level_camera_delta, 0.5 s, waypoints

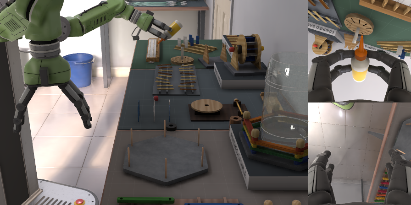R -223 374 792, 0 100 0, 99 0 11, 126, tips 18 -74 147, 18 74 147, -18 74 147, -18 -74 147. L 63 396 1674, 88 47 -9, -5 27 96, 17, tips 19 18 130, 18 -15 129, -18 -23 129, -18 25 129. Base. Camera 503, 0 39 92, 100 1 0

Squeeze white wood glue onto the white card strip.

R500500500 L531495375442492508485t500496499i500509495m501510496r500487494 B500500500
